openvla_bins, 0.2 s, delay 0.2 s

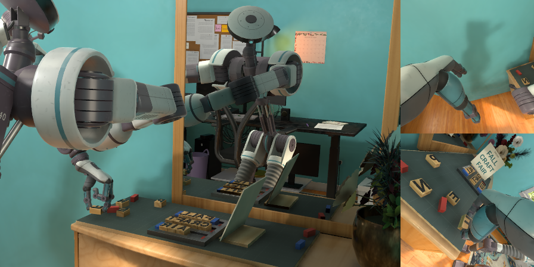R -375 264 1803, -8 100 -3, 96 7 -26, 22, tips 21 28 153, 22 88 154, 9 54 88. L -602 -184 1880, -3 98 17, -25 16 -95, 119, tips 22 14 152, 30 -130 154, 6 -130 154. Camera 649, 3 -98 -17

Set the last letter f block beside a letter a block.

160 128 113 128 98 122 17 128 128 128 128 128 128 128 128 126 128 128 128 128 128 128 255 128 128 128 128 128 128 128 128 128
